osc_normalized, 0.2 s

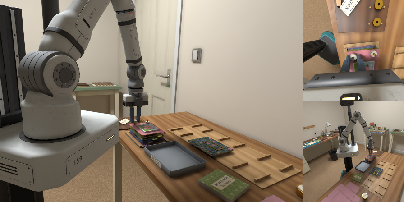R 132 402 76, 0 0 -100, 69 73 0, 19. Base. Camera 477 -403 363, -31 93 -22, 94 32 4

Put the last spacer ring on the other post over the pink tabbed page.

[-0.002, 0.000, -0.027, 0.000, 0.000, 0.000, 0.79, 0.000, 0.000, 0.000]
